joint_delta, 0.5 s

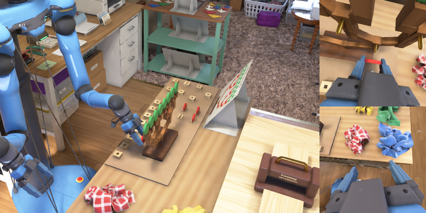R joints 55 0 130 39 -109 -50, 389 -428 167, 61 16 -78, 26 -97 0, 94. L joints -26 15 101 -16 -82 23, 602 27 111, 60 0 -80, 0 -100 0, 45. Torso joints 665. Base. Camera 1135 -1088 1204, -30 75 -59, 92 39 3

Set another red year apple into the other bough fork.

L509530487506485487490 B500500500
